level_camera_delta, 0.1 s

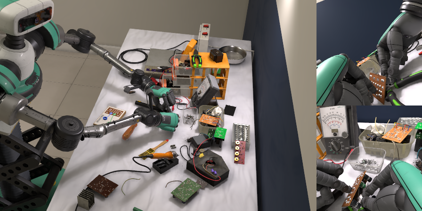R 89 1166 1471, 2 72 70, 100 1 -3, 0, tips 14 39 125, 17 50 125, 6 44 67, -10 42 59, -22 40 54. L 89 1157 1516, 47 75 -47, -60 66 45, 0, tips 21 -44 80, 17 -48 125, 6 -43 74, -10 -40 66, -22 -38 60. Base. Camera 1181, 2 59 80, 100 -4 0

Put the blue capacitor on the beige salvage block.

R501499500500500500501t502506498i500496499m500500501r500500500l500500500 L500502499500500500500t500500500i500501500m500501500r500500500l500500500
